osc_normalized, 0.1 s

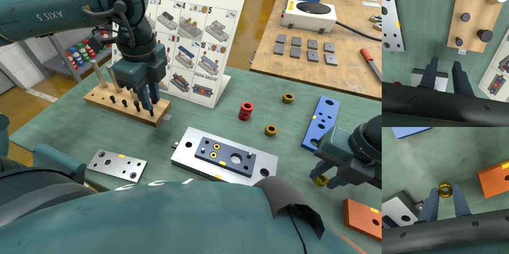R 344 -173 48, 1 0 -100, -24 -97 0, 25. L 341 246 116, 0 1 -100, 100 -4 0, 26. Base. Head 24 52. Camera 98 30 409, 56 25 -79, 41 -91 0

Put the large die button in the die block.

[-0.021, 0.133, 0.064, 0.000, 0.000, 0.000, 0.98, 0.000, 0.000, 0.000, 0.000, 0.000, 0.000, 0.52, 0.000, 0.000, 0.000, 0.000, 0.000]
